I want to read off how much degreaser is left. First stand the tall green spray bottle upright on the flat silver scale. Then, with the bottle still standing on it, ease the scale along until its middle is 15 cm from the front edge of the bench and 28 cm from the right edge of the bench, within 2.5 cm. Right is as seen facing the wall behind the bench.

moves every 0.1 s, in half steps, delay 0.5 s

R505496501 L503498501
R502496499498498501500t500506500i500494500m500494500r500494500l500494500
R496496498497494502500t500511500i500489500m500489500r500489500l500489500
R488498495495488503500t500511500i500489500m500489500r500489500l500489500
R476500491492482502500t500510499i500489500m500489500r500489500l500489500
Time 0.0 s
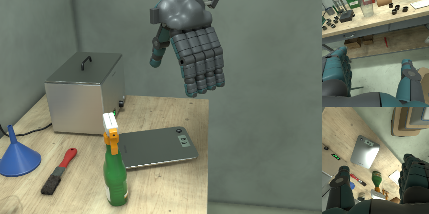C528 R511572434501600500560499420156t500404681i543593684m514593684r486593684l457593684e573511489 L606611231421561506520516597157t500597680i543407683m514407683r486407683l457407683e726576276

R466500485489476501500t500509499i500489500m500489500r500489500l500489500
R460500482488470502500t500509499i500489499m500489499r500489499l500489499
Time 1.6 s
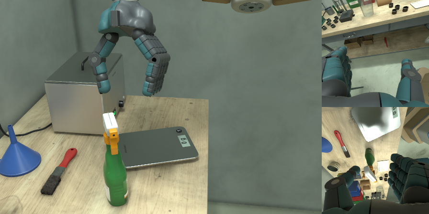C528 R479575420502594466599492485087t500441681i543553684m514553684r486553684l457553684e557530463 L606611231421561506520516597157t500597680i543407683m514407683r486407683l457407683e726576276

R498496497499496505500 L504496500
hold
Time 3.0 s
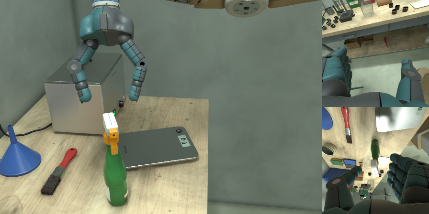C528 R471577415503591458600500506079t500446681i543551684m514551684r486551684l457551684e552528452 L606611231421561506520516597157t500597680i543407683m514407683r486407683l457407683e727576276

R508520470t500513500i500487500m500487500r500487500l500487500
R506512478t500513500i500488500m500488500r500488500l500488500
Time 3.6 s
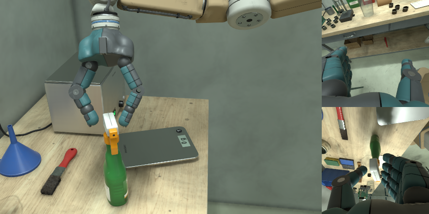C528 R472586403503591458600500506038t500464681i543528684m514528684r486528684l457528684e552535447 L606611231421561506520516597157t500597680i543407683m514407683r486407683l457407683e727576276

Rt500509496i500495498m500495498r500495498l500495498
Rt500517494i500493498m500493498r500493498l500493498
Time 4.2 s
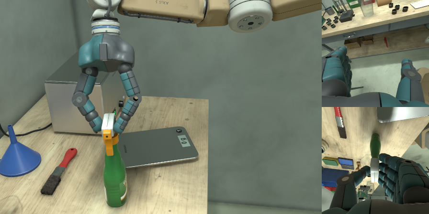C528 R472588402503591458600500506020t500474681i543520683m514520684r486520683l457520683e552535446 L606611231421561506520516597157t500597680i543407683m514407683r486407683l457407683e727576276

Rm500492497
R507490500
hold
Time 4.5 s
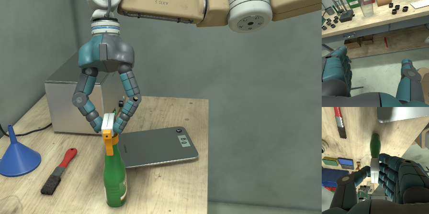C528 R472588402503591458600500506019t500475680i543520683m514520684r486520683l457520683e552535446 L606611231421561506520516597157t500597680i543407683m514407683r486407683l457407683e727576276

hold
R504476500
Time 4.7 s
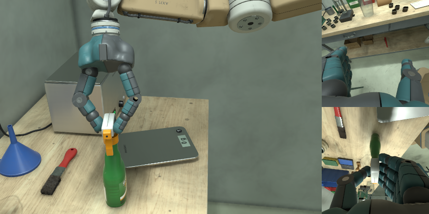C528 R472588402503591458600500506018t500475680i543519683m514520683r486520683l457519683e552536446 L606611231421561506520516597157t500597680i543407683m514407683r486407683l457407683e727576276

R505460501
R509444511500498500500
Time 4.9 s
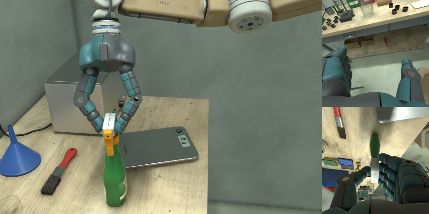C528 R473588402503591458600500506018t500475680i543520683m514520683r486520683l457520683e552536447 L606611231421561506520516597157t500597680i543407683m514407683r486407683l457407683e727576276

R515438526501496497500
R524448551501494497500
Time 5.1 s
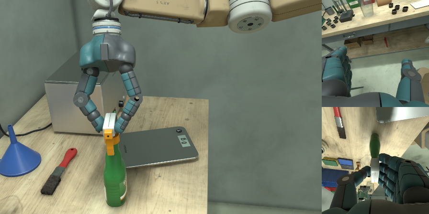C528 R473587402503591458600500506018t500475680i543520683m514520683r486520683l457520683e553536447 L606611231421561506520516597157t500597680i543407683m514407683r486407683l457407683e727576276

R535466572499494498500
R540484586500494496500
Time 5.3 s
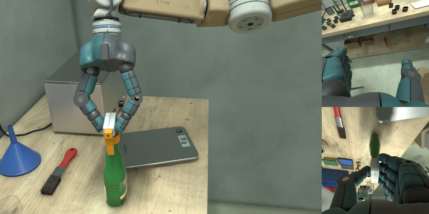C528 R473585402503591458600500506018t500475680i543520683m514520683r486520683l457520683e552535447 L606611231421561506520516597157t500597680i543407683m514407683r486407683l457407683e727576276

R539490588500494496500
R538494587500492496500
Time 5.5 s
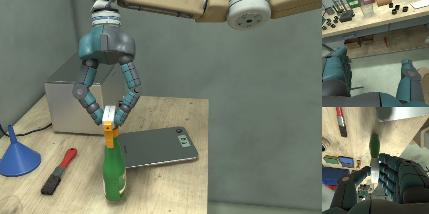C528 R473580404504591458600500507018t500475680i543520683m514520683r486520683l457520683e552532449 L606611231421561506520516597157t500597680i543407683m514407683r486407683l457407683e727576276

R539494584501492497500
R540494583499494498500
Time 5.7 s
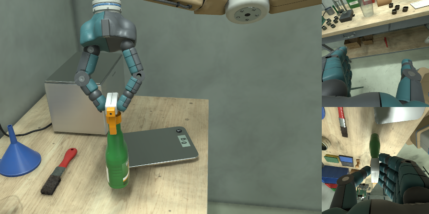C528 R476575410505591459600499510018t500475680i543520683m514520683r486520683l457520683e554530456 L606611231421561506520516597157t500597680i543407683m514407683r486407683l457407683e727576276

R540494586500494500500
R537496580500494500500
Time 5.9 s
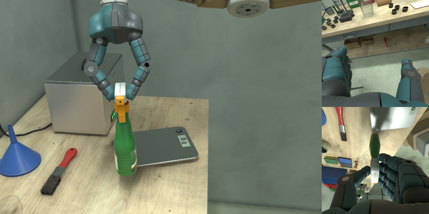C528 R480575419508591458599497512018t500475680i543520683m514520683r486520683l457520683e556528462 L606611231421561506520516597157t500597680i543407683m514407683r486407683l457407683e727576276

R533500566500496500500
R523510540
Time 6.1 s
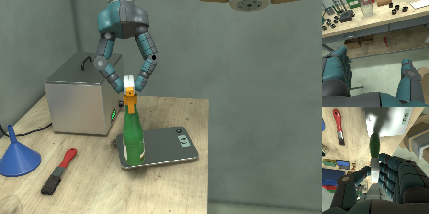C528 R483575429510590459599496515018t500475680i543520683m514520683r486520683l457520683e559526468 L606611231421561506520516596157t500597680i543407683m514407683r486407683l457407683e727576276

R513516518502498499500
R506510503
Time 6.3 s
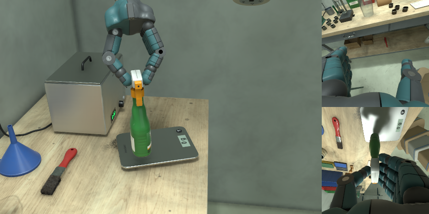C528 R487575438511590459598496517018t500475680i543520683m514520683r486520683l457520683e563524475 L606611231421561507520516597157t500597680i543407683m514407683r486407683l457407683e727576276

hold
hold
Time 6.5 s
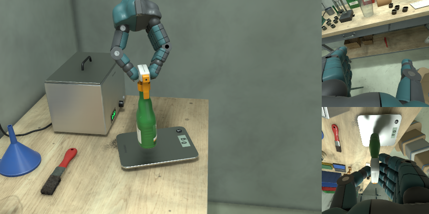C528 R490575446512590459598496519018t500475680i543520683m514520683r486520683l457520683e566521480 L606611231421561506520516597157t500597680i543407683m514407683r486407683l457407683e727576276

hold
hold
